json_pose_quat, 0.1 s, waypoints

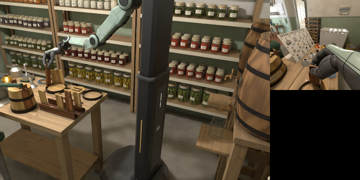R 784 151 211, -14 55 -82, 95 30 3, 3, tips 19 44 148, 31 65 150, 8 67 149, -13 52 67. Base. Camera -713 1124 837, 49 -75 -45, -83 -56 3
{"arm": {"position": [0.784, 0.151, 0.211], "rotation": [0.231, -0.562, -0.771, -0.190], "gripper": 0.003, "thumb": [0.019, 0.044, 0.148], "index": [0.031, 0.065, 0.150], "middle": [0.008, 0.067, 0.149], "ring": [-0.013, 0.052, 0.067]}, "base": [0.000, 0.000, 0.000]}

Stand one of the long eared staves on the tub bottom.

{"arm": {"position": [0.790, 0.151, 0.207], "rotation": [0.218, -0.573, -0.763, -0.202], "gripper": 0.000, "thumb": [0.021, 0.060, 0.143], "index": [0.028, 0.054, 0.146], "middle": [0.007, 0.058, 0.146]}}
